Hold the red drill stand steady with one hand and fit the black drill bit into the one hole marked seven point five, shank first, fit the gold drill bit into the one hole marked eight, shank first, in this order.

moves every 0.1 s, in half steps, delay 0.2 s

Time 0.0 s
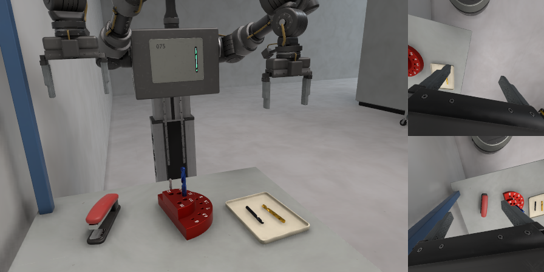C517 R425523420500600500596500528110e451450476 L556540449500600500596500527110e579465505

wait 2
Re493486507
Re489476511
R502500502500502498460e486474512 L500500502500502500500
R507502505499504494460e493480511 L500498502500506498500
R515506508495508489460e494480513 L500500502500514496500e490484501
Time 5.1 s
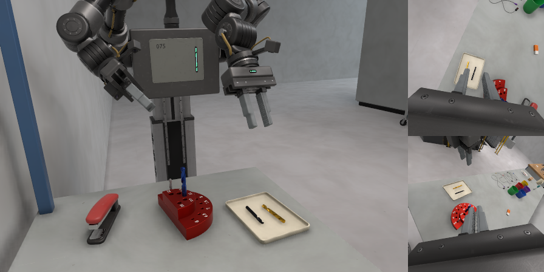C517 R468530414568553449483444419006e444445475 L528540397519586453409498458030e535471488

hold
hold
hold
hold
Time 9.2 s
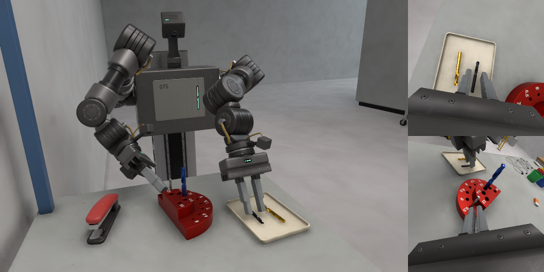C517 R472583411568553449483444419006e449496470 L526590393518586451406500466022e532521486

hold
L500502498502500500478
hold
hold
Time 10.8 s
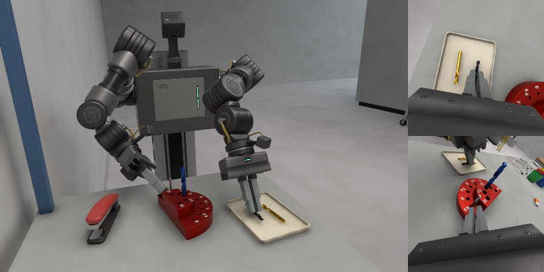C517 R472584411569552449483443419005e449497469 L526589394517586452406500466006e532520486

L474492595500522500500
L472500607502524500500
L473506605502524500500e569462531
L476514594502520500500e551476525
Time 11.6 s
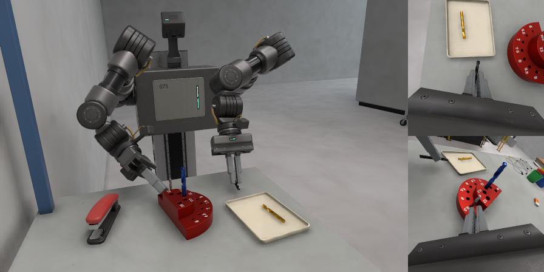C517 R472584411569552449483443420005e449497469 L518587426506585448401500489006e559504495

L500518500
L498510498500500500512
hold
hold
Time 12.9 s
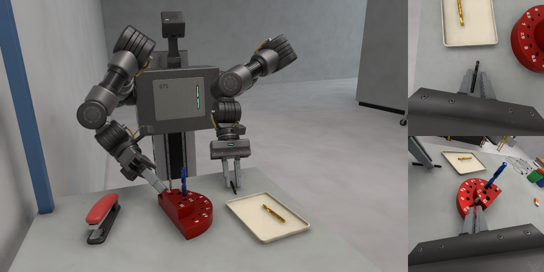C517 R472584411569552449483443419005e449497469 L517592430504586449400500492018e560506495

L501500488526500503500
L502502486532500502500
L502502486538500503500
L502506486540500503500
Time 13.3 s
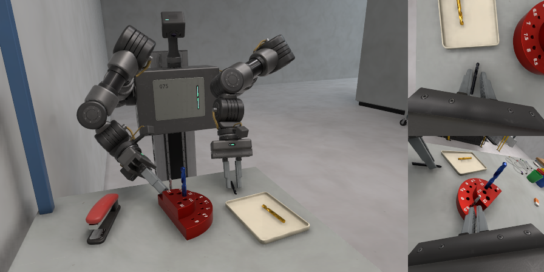C517 R472584411569552449483443420005e449497469 L517592428503592461400500492018e558506494

L500506486540500505500
L501508488536500503500
L501506490530500502500
L499506492522500501500
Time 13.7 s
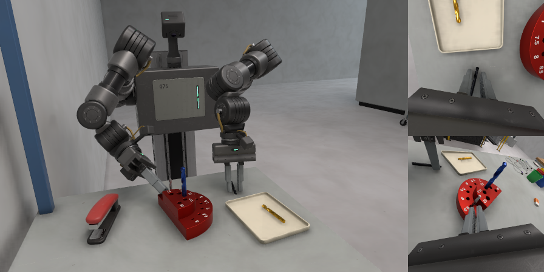C517 R472584411569552449483443420005e449497469 L517593426501599486400500492018e546509490

L499504492516500502500
hold
L500502498
hold
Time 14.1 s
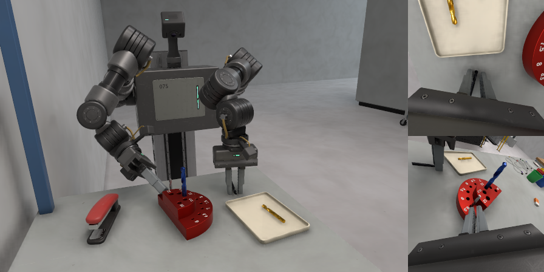C517 R472584411569552449483443419005e449497469 L517593424500600500400500492018e530515487

hold
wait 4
L500502496
hold
L500502498
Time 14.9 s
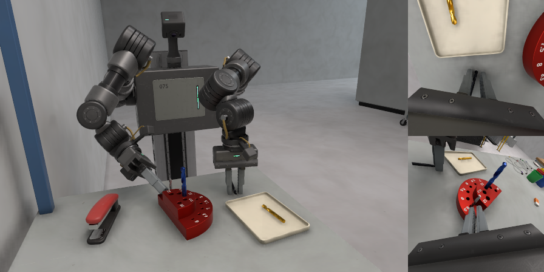C517 R472584411569552449483443419005e449497469 L517593424500600501400500492018e529516487

hold
hold
L500500498500500500482
hold
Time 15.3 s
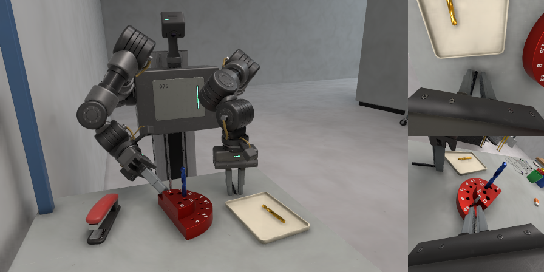C517 R472584411569552449483443419005e449497469 L517594424500600501400500492018e528516487

hold
hold
hold
hold
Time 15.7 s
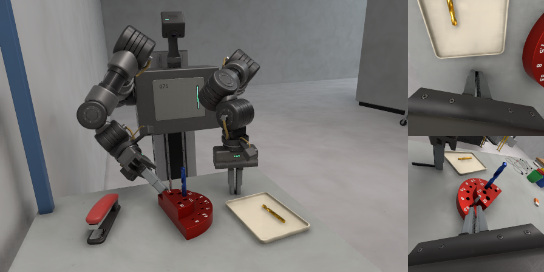C517 R472584411569552449483443420005e449497469 L517593424500600500400500492006e528516487

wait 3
R500510500
hold
hold
L500490500
L500476498
L497456496496500500500
L491448491492498497500
L484448484482498496500
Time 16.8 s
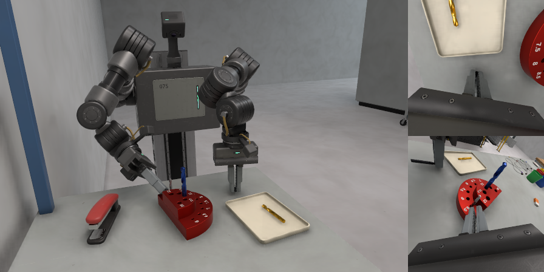C517 R472584411569552449483443420005e449497469 L517590424500600500400500492006e528515487

L473458476474500495500
L465466471467500494500
L458474466461498493500
L456478464457498491500
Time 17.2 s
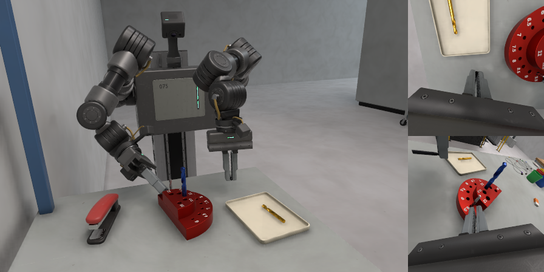C517 R472584411569552449483443420005e449497469 L514581421503599487400502492006e530508489

L454478464457498491500
L454476464457500493500
L454476464457500493500
L460480467457500493500
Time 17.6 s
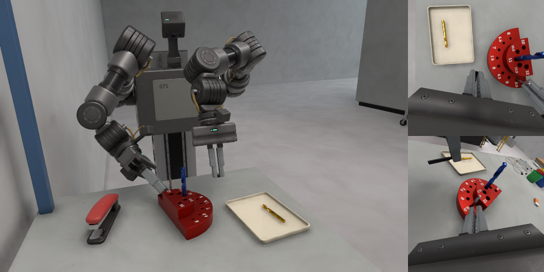C517 R472584411569552449483443420005e449497469 L505576415509591460401505489006e534503491

L465480471457500493500
L475480477458502497500
L484480480458504497500
L494480483456506498500e514492504
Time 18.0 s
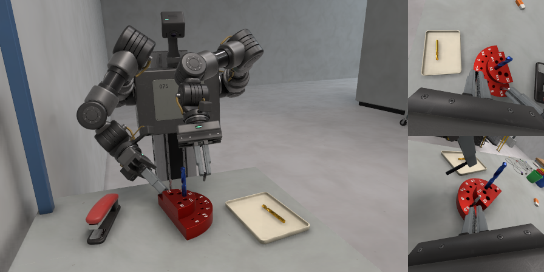C517 R472584411569551449483443420005e449497469 L497572409513575436401506488006e532501492

L498480486456506498500
L498480488458508501500
L498480488458508501500
L500480488458508501500
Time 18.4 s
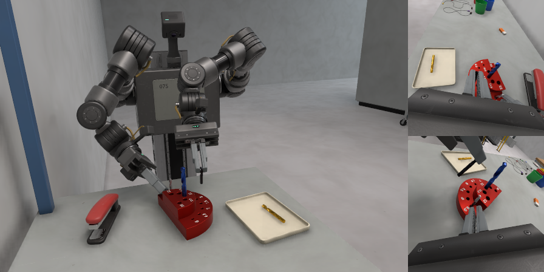C517 R472584411569552449483443420005e449497469 L496568406511554416401504490006e534500492

L499480490456506500500
L499480490456506498500e513530490
L497484492458506499500e511532489
L500492488464506499500e501526490
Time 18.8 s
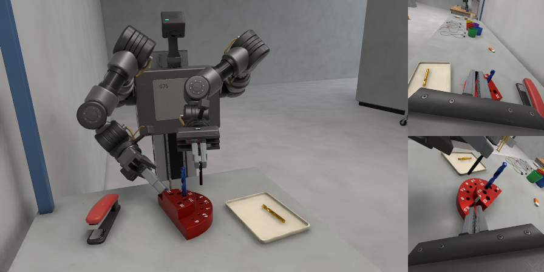C517 R472584411569552449483443420005e449497469 L495563404506527404400501494006e536502492

L498504486470506500500e491522491
L498518484478504499500e495530489
L500530484486502500500e499534490
L502532486e499528492
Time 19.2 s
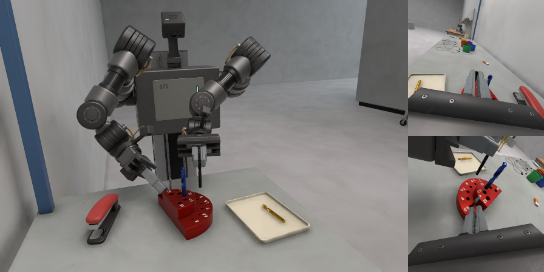C517 R472584411569552449483443420005e449497469 L495562402502505400400500498006e537507490

L499528492e501522494
L499522496
R500508498 L500514498
hold
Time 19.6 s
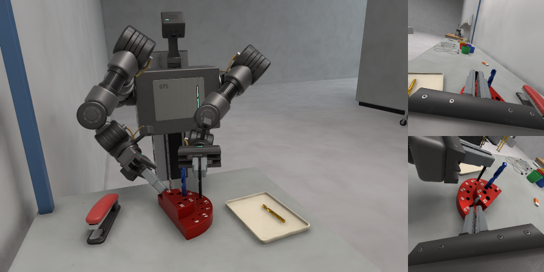C517 R472584411569552449483443420005e449497469 L495568400501501400400500499006e537513488

R500510498
hold
L500502498
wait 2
L500504498
L500506498
L500508498
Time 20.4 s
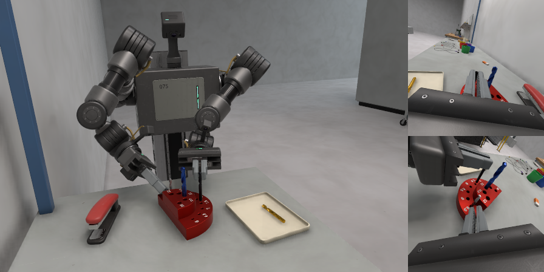C517 R472584411569552449483443420005e449497469 L495569400501501400400500499006e537514487

L500510498
L500510498
hold
L500506498
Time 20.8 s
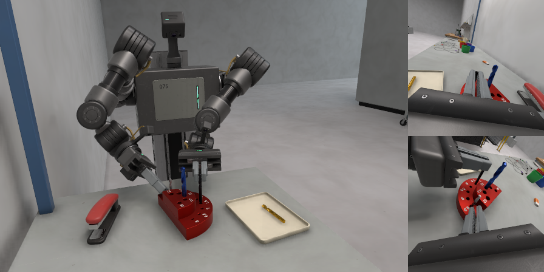C517 R472584411569552449483443420005e449497469 L495570400501500400400500499006e536515487

hold
L500506498
hold
L500508498
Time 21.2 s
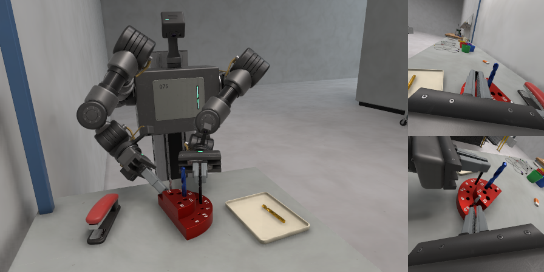C517 R472584411569552449483443420005e449497469 L495571400501500400400500499006e536515487

L500508498
L500510498
L500510498
L500514498
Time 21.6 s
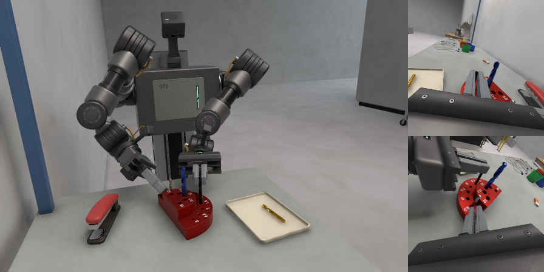C517 R472584411569552449483443420005e449497469 L495572400501500400400500499006e536516487

L500514498
L500514498
L500512498
L500514498e504510499
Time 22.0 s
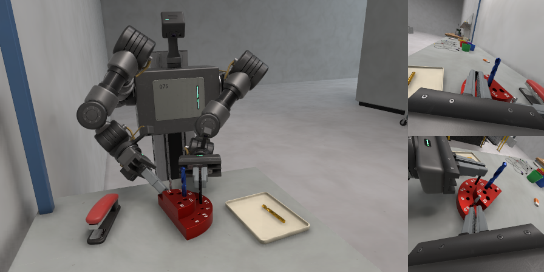C517 R472584411569552449483443419005e449497469 L495574400501500400400500499006e535517487

L500514498e508514497
L500512498e508512499
Le504504500
hold
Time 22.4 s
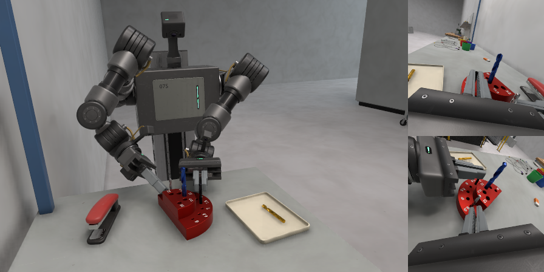C517 R472584411569552449483443420005e449497469 L495576400501500400400500499006e535519486

hold
hold
L500502498500500500500
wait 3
L500502498500500500510
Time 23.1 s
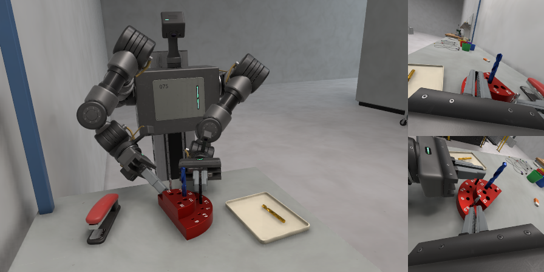C517 R472584411569552449483443420005e449497469 L495576400501500400400500499006e536520486

L500502498500500500508
hold
hold
hold
L500500502502500500500
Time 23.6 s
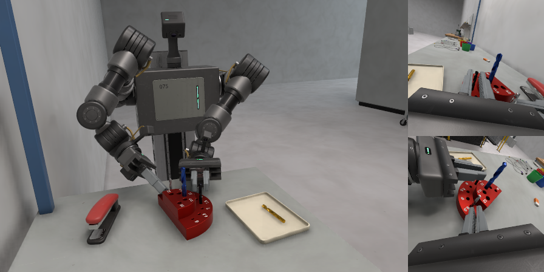C517 R472584411569552449483443420005e449497469 L495576400501500400400500499014e536520486

L501494510
L506486519504500500500
L513480526506500501500
L532482516512500501500
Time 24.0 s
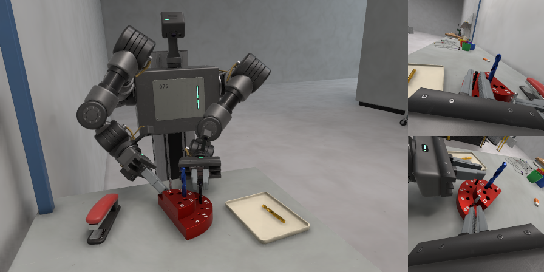C517 R472584411569552449483443419005e449497469 L495575402501500400400500499014e537520486

L554488501520498502500
L579500482530496504500
L593510467536494504516
L593514465537490507500e554482519
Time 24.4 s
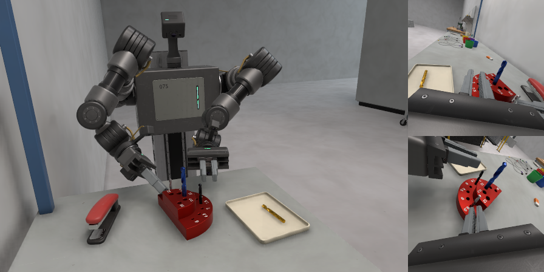C517 R472584411569552449483443420005e449497469 L502572404502510401400499498014e546515488

L584516474537484507500
L568514486535478506500
L557514497535474506500
L548514504533472506500
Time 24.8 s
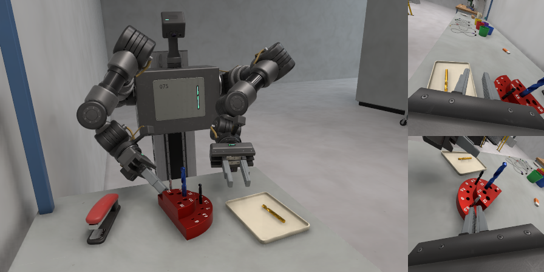C517 R472584411569552449483443420005e449497469 L519574399509534406401497489030e557512492

L546512506531470506500
L542512505530472504500
L538512505528474503500
L528510505522480503500
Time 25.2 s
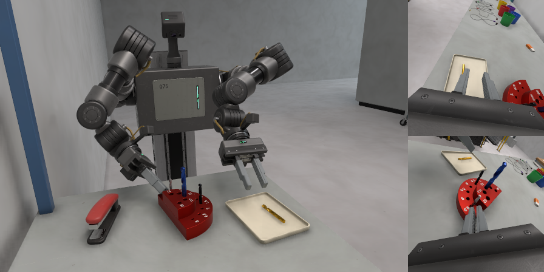C517 R472584411569552449483443420005e449497469 L529577400524554419405497470030e556512492

L520506504516484502500
L510504501
hold
hold
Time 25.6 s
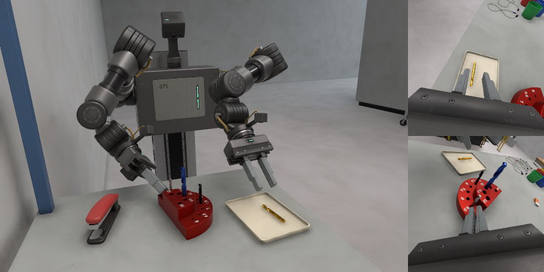C517 R472584411569552449483443420005e449497469 L534578401532564431409500458030e552512490

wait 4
L500502496
hold
hold
hold
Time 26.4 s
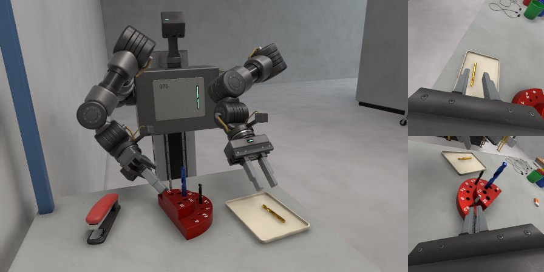C517 R472584411569552449483443420005e449497469 L534578401533565431409500458030e551512490

L500510498500500500492
L500518498
L502530498
L500536496
L500542496
